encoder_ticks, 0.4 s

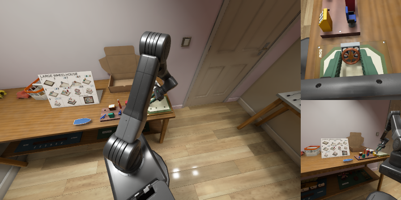R joints 55 53 80 36 78 -142, 368 -310 83, 25 66 -71, 93 -36 0, 35. Torso joints 478. Base. Camera -102 -42 716, 57 -33 -76, -50 -87 0
2677,2656,2957,2462,2940,427,35,478,0,0,2048

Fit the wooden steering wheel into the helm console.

2675,2659,2959,2463,2935,426,0,478,0,0,2048
